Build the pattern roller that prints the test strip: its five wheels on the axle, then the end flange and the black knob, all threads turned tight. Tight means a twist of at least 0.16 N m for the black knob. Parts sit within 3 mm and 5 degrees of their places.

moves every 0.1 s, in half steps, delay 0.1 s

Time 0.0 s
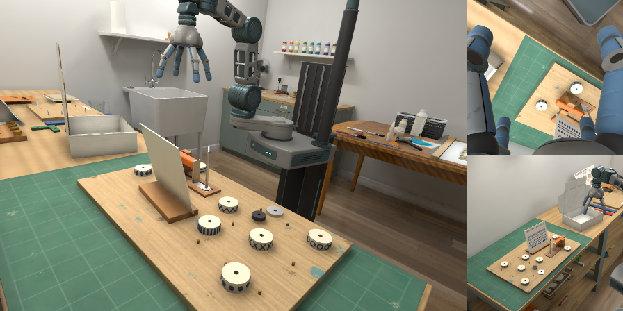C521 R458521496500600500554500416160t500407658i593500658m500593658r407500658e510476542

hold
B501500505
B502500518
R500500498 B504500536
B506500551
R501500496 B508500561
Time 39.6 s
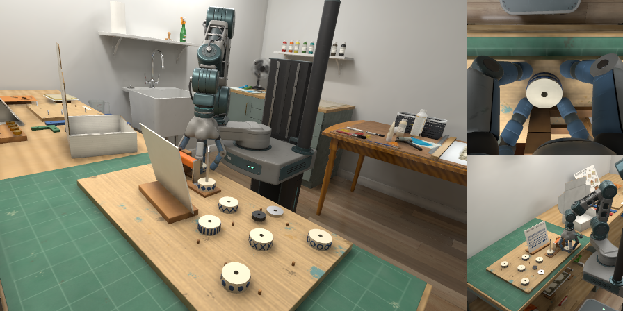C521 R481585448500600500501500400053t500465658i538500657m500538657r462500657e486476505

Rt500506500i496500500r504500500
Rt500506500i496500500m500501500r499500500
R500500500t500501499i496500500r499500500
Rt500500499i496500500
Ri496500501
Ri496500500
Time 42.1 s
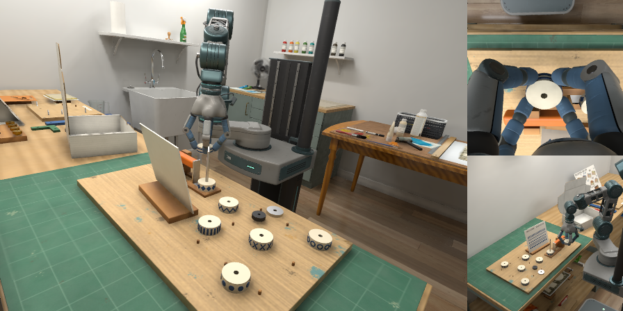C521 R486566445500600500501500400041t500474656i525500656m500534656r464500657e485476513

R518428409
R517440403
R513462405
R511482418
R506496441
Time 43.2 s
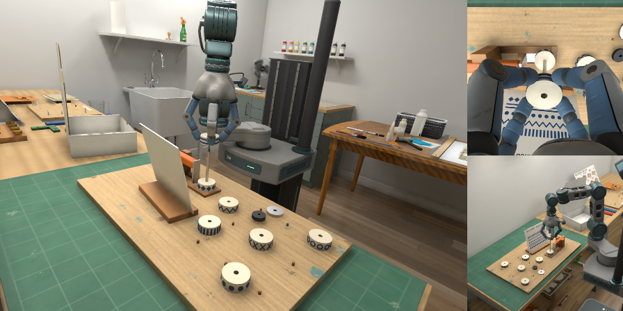C521 R491551415500600500501500400041t500474656i525500656m500534656r464500657e487476487

R502504500
R502510502i469501481m499464481r538501480
R502516502t500519490i469501482m499464481r538501480
R500522500
R500532500
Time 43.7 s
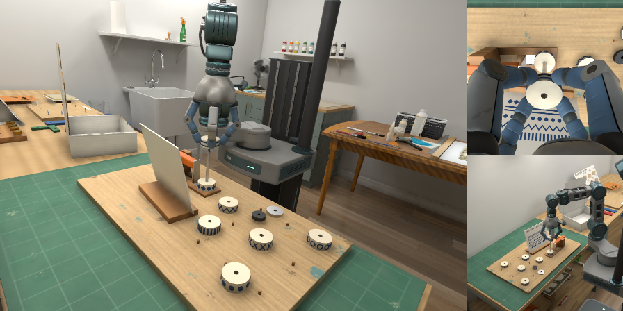C521 R491553416500600500501500400041t500474655i525500656m500534656r464500657e487476487

R500548500i469501482m499464482r538501480
R500560500t500519491i469501482m499464482r538501480
R500570500i469501482m499464482r538501480
R500572500i469501482m499464481r538501480
R500568502i469501482m499464481r538501480
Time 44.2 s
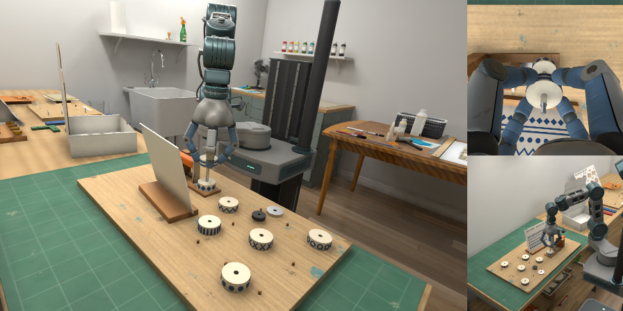C521 R491568415500600500501500400041t500474655i525500656m500534656r464500657e487477483

R500552502i469502482m499464481r538502480
R500534502i469502482m499464481r538502480e497510490
R500518500i469502482m499464481r538502480
Ri469502482m499464481r539502480
R500502500i469502482m499464481r539502480
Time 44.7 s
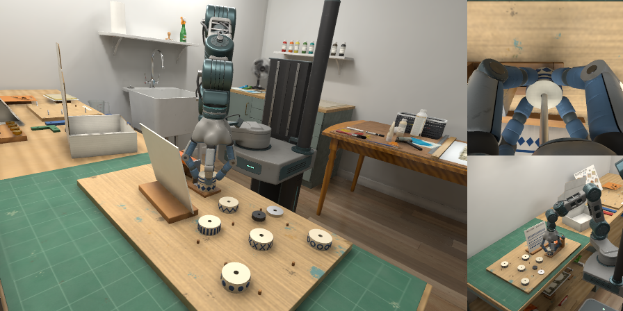C521 R491578416500600500501500400041t500474655i525500656m500534656r464500657e487478479

Ri469502482m499464481r539502480
Ri469502482m499464481r539502479
Ri469502482m499464481r539502479
Rt500515493i476502487m499472487r530501486
R500498500t500505498i492501497m500490497r511501497
R500494500t500499500i501500500m500501500r499500500
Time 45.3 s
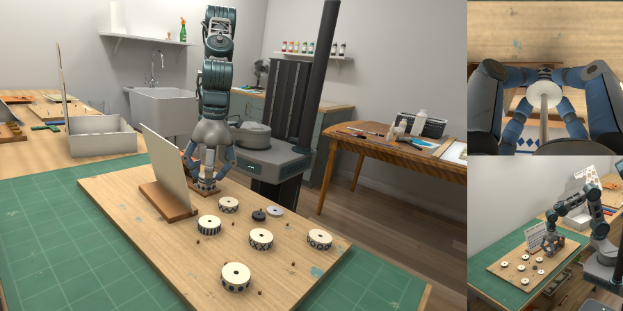C521 R491578416500600500501500400041t500474655i525500656m500534656r464500657e487479479

R500486500t500497500i503500500m500503500r497500500
R500472500t500495500i505500500m500505500r495500500
R500448500t500487501i515500500m500510500r491500500
R502424498t500488501
R505412491t500491501m500503500r498500500
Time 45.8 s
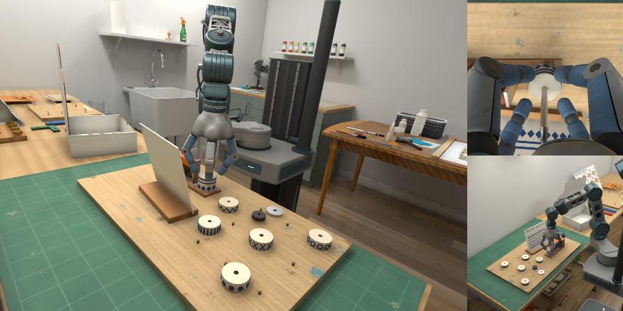C521 R491572416500600500501500400053t500468656i531500657m500540657r459500657e487478481

R509414481i504500501m500498501r503500500
R520438457500502500500
R533466433500506500500m500498500
R540494406502508500500m500499500
R541512389500508500500
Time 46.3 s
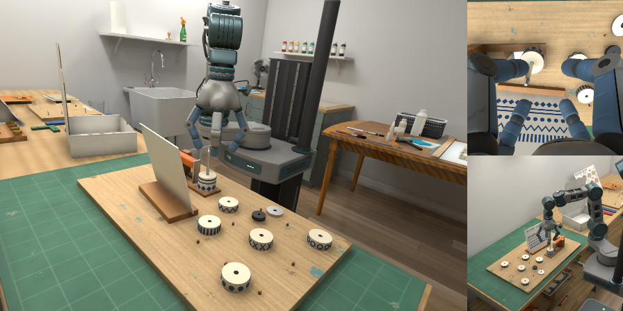C521 R495554407500600500499500400064t500459657i541500658m500542658r458500657e488477478

R536524380500506500500
R528530379498506500500
R522534378498506500500
R520536378498506500500
R520538378
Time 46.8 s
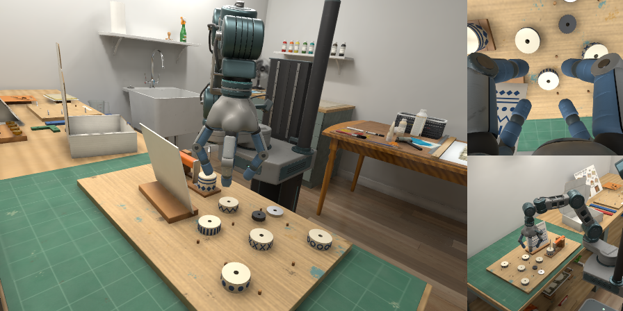C521 R503560377500600501493501400064t500459657i541500658m500542658r458500657e495486448

R520540378
R518540380
R517542387
R515542405
R513542430
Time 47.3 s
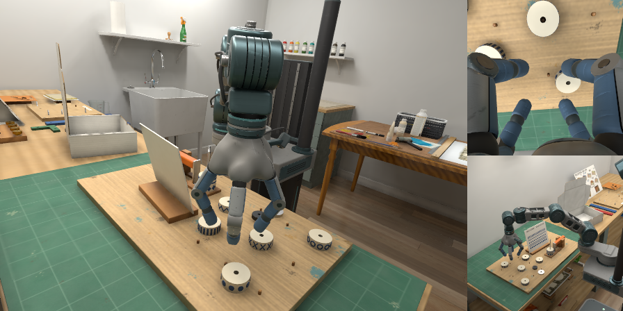C521 R508570346501600501491501400064t500459657i541500658m500542658r458500657e504504417

R506536459
R502528482
R499516494
hold
hold
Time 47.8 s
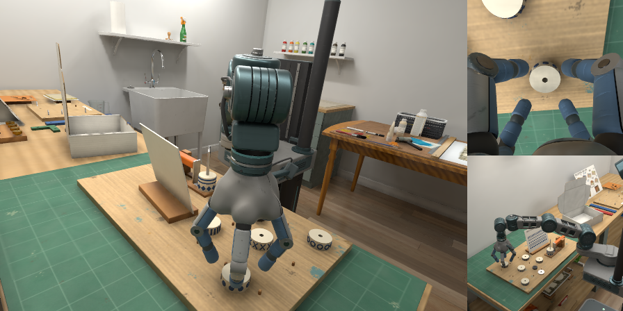C521 R510578336500600500491500400064t500459657i541500658m500542658r458500657e509515408

hold
hold
R498510500t500504501i494500500m500495500r505500500
R498520500
R498530500t500504500i494500500m500495500r505500500e496512501
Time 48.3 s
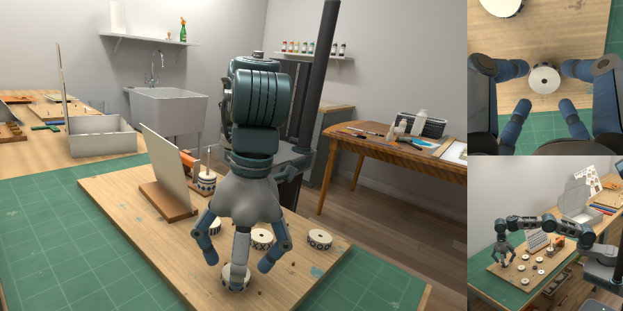C521 R510579336500600500491500400060t500460657i539500658m500540658r460500657e509515408

R498530500t500506500i494500500m500495500r505500500e496514501
R500524500t500506500i494500500m500495500r505500500e496512499
R500514500i494500500m500495500r505500500
R500506500t500505500i494500500m500495500r505500500
R500504500t500505498i492500497m500493498r507500498
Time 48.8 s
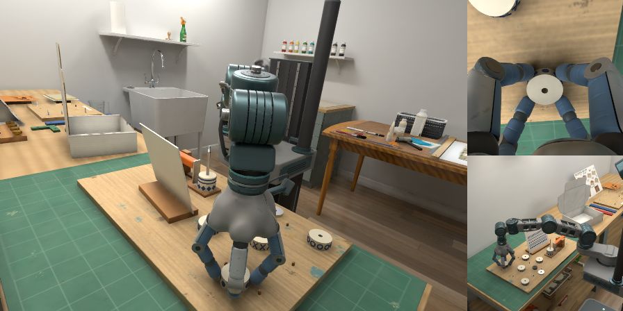C521 R509585336500600500491500400047t500467658i532500658m500534658r466500658e508518408

Rt500514494i479500490m500479491r521500491
Rt500522489i466500481m500466482r534500482
Rt500524488i464500479m500463480r537500480
hold
Rm500464480
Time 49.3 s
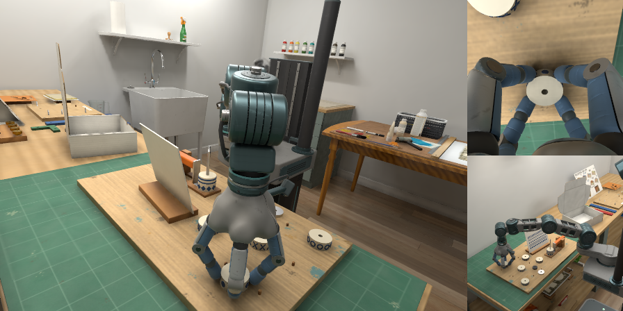C521 R510585336500600500491500400043t500470656i529500657m500532657r467500657e508518408

hold
Ri465500480
R500496500
R500484500
R499472508
R495464521
R490460544500498500500
R485458567
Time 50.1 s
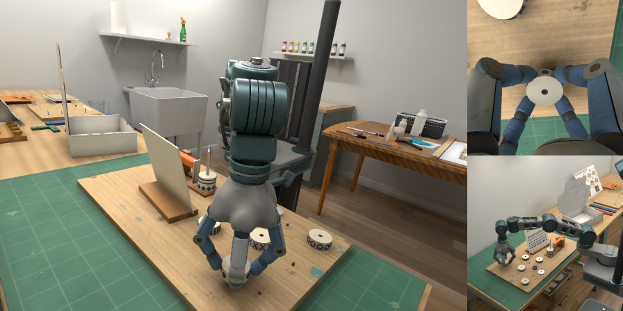C521 R509581338500600500491500400043t500470656i529500657m500532657r467500657e507514410

R482456587500498500500
R479452600500496500500
R478450606502496500500
R478450608502496500500
R477452608502496500500
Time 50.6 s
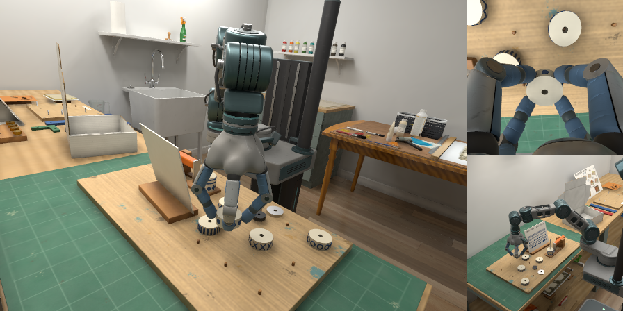C521 R505569360500600499494499400043t500470656i529500657m500532657r467500657e499495432

R477454608502496500500
R473456609502496500500t500522490i465501481m499464480r537501480
R471458609504496499500
R468458607504496499500
R468460605502494500500i465501480m499463479r537501479
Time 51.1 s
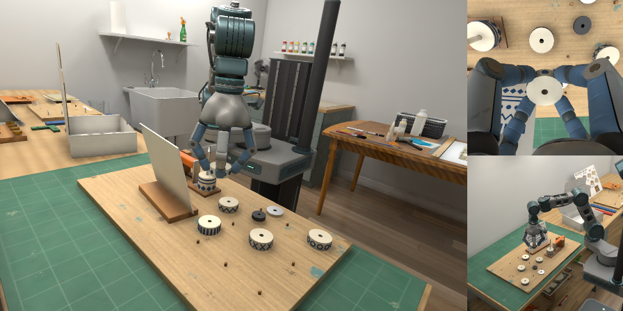C521 R498557388499600499498499400043t500470656i529500657m500532657r467500657e492482460

R469466597
R473476584502496500500i465501480m499463479r537501479
R480488563i465501480m499463479r537501479
R487498540i465501480m499463479r537501479
R493504521t500521490i465501480m499463479r537501479
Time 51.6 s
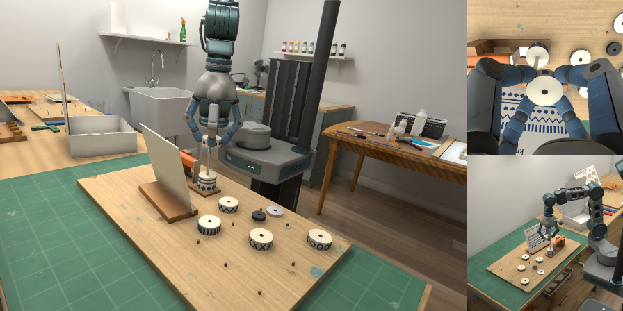C521 R491550412499600499501499400043t500470656i529500657m500532657r467500657e487476484

R497504508i465501480m499463479r537501479
Ri465501480m499463479r537501479
Ri465501480m499463479r537501479
Ri465502480m499463479r537502479
Ri465502480m499463479r537502479
R500504500i465502480m498463479r537502479
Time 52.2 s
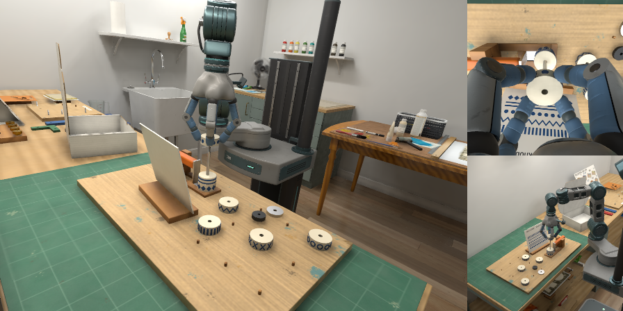C521 R490551415500600500501500400043t500470656i529500657m500532657r467500657e487476486

R500512500i465502480m498463479r537502479
R500518500i465502480m498463479r537502479
R500522500i465502480m498463479r537502479
R500530500i465502480m498463479r537502479
R500542500i465502480m498463479r537502479
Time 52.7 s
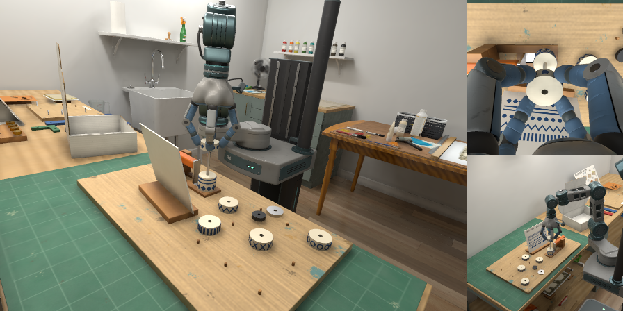C521 R490555415500600500501500400043t500470656i529500657m500532657r467500657e487476486

R500554500i465502480m498463479r537502479
R500562502i465502480m498463479r537502479
R500558502i465502480m498463479r537502479
R500548500i465502480m498463479r537502479
R500534500i465502481m498463479r537502479
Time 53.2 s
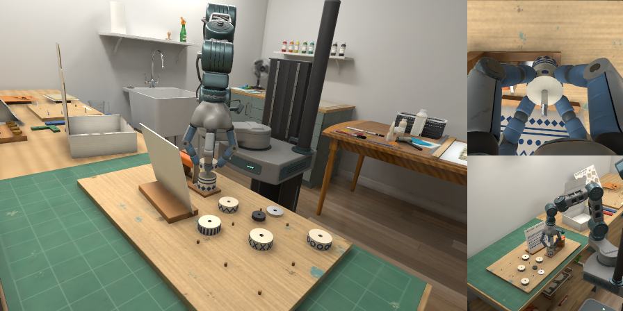C521 R490569415500600500501500400043t500470656i529500657m500532657r467500657e487477482

R500520500500500498500i465502481m498463479r537502479e495510495
Ri465502481m498463479r537502479
Ri465502481m498463479r537502479
R500502500t500521491i465502481m498463479r537502479
Ri465502481m498463479r537502479
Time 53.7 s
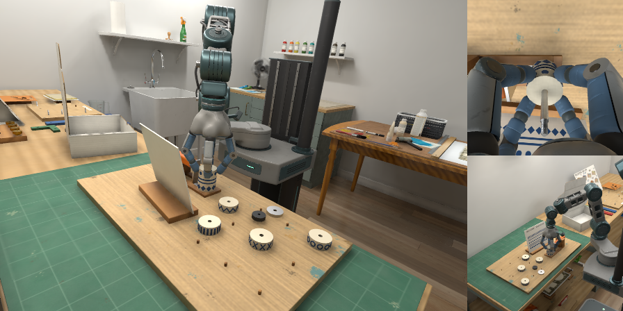C521 R490573415500600500501500400043t500470656i529500657m500532657r467500657e486478480

Ri465502481m498463479r537502479
R500498500t500511496i481501492m499480492r520501492
Rt500500499i499500500m500501500r499500500
R500492498t500498500i502500500m500502500r498500500
R500482498t500496500i504500500m500504500r496500500
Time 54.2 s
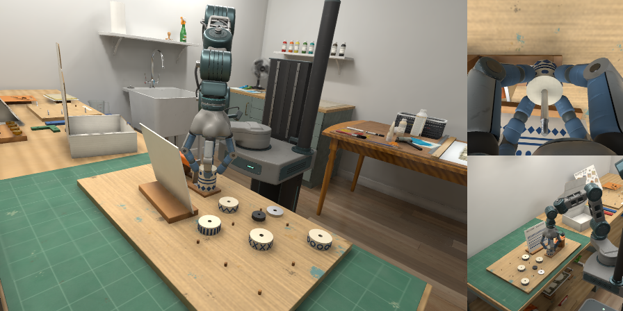C521 R490573415500600500501500400046t500469657i531500657m500533657r466500657e486478481

R500466500t500492501i510500500m500508500r492500500
R500448500t500490501i511500500m500508500r491500500
R502438498t500493500i508500500m500505500r495500500
R505438493t500497500i503500500r499500500
R512458486
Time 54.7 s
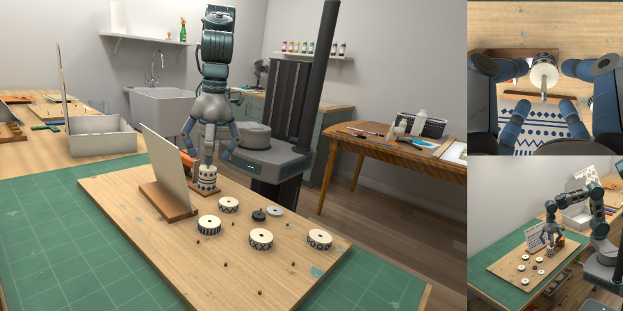C521 R490561414500600500501500400064t500459657i542500658m500542658r457500657e486477484

R521486475
R531518461
R540542452
R545556447
R545556443
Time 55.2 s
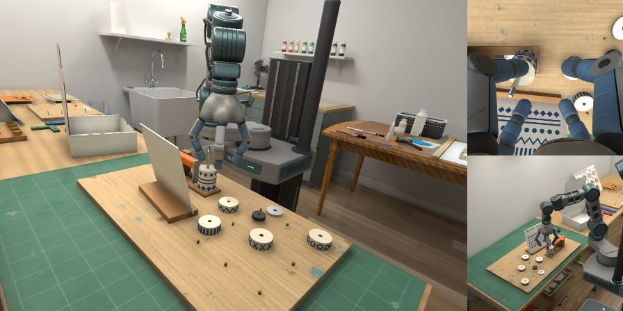C521 R498563405500600500501500400064t500459657i541500658m500541658r458500657e489478476

R539552444
R528552454
R516546470
R506534485
R501520496
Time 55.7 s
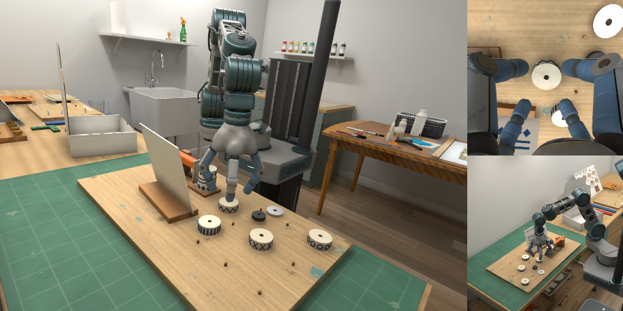C521 R505576394500600501501501400064t500459657i541500658m500541658r458500657e493483460

hold
hold
hold
hold
R500510500t500505500i495500500m500495500r505500500
R500520500
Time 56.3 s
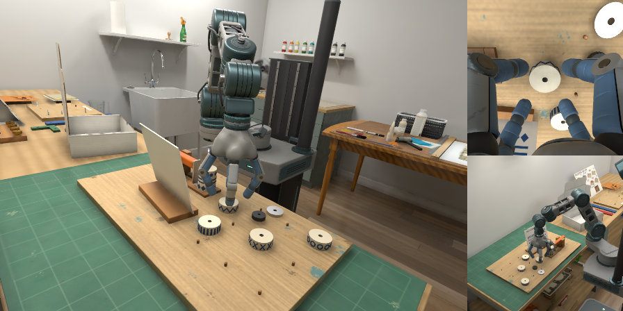C521 R505578394500600500501500400064t500459657i541500658m500541658r458500657e494484459

R498530500i495500500m500495500r505500500
R498532500t500505500i495500500m500495500r505500500
R500524500i495500500m500495500r505500500
R500514500t500505500i495500500m500495500r505500500
R500506500t500505500i495500500m500495500r505500500
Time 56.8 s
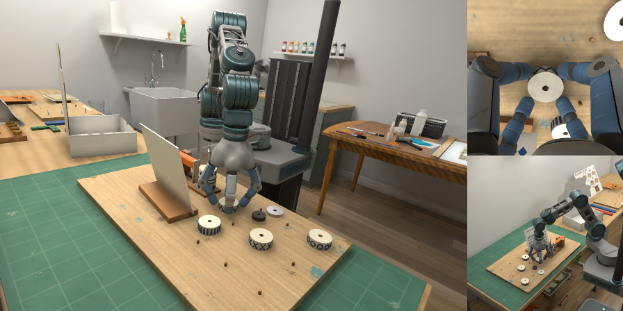C521 R505585394500600500501500400050t500466657i534500658m500535658r465500657e494485456

R500502500t500505500i495500500m500495500r505500500
Rt500504499i493500498m500493498r507500498
Rt500513494i479500490m500478490r521500491
R500502500t500521489i466500482m500466482r533500482
Rt500524488i464500479m500463479r536500479
Rt500523489r535500480
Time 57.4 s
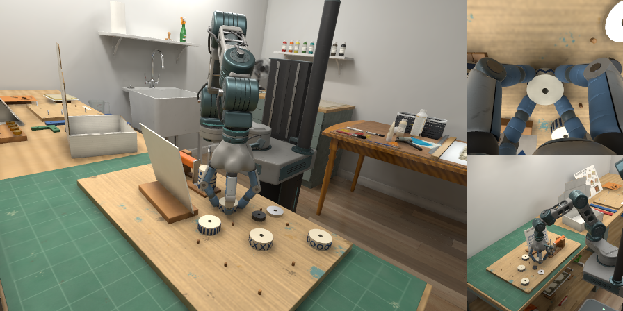C521 R505585394500600500501500400042t500470657i530500657m500531657r469500657e494485456

hold
Ri465500480
R500494500
R500482500
R497462505
R494440513
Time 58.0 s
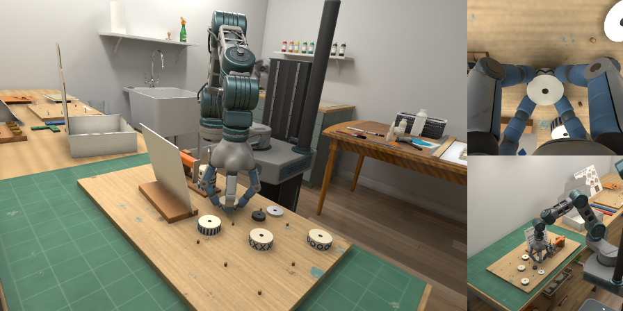C521 R505584394500600500501500400042t500470656i530500657m500531657r470500657e494485457

R487416524
R483398535
R474394546
R465398553
R458418558
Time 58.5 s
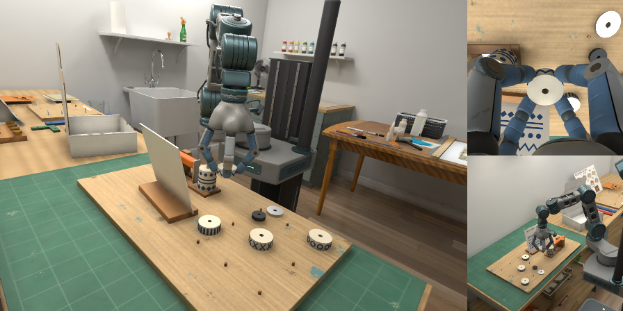C521 R501562401500600499501499400042t500470656i530500657m500531657r470500657e491479470

R452448559
R454478551502500502500
R466498533
R482506517
R493504505
